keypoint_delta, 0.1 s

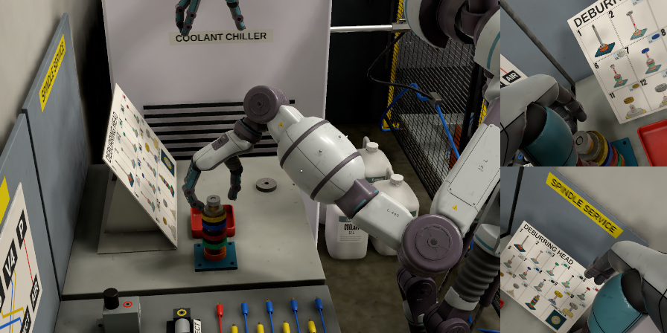R -94 578 1677, 0 100 0, -97 0 -24, 119, tips 21 -14 152, 30 130 154, 6 130 155. L -80 860 1330, 1 100 1, 95 -1 30, 63, tips 22 -18 153, 30 -106 155, 5 -97 155. Camera 1033, 0 51 86, 100 0 0

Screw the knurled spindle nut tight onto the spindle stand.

R502499497500500499500500499 L497500495491501506506499492t500499500i500509500m500500499
